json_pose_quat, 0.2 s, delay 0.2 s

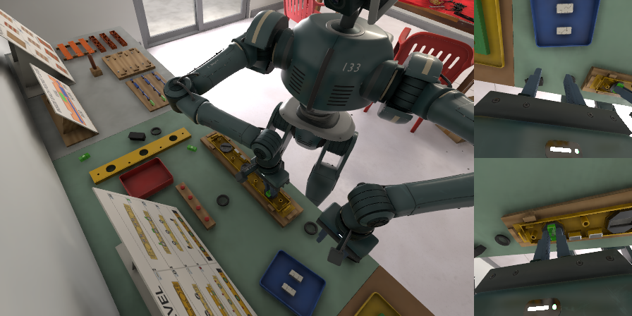R 349 2 45, -10 17 -98, -34 -93 -12, 13. L 459 206 113, 0 -1 -100, -34 -94 1, 45. Base. Camera 776 105 707, -56 -30 -77, -52 85 5
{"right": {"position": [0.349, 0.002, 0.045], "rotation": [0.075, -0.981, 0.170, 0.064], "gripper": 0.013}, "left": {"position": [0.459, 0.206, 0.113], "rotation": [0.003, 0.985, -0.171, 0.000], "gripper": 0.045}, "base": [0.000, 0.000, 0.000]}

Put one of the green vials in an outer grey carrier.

{"right": {"position": [0.349, 0.002, 0.044], "rotation": [0.075, -0.980, 0.170, 0.064], "gripper": 0.028}}
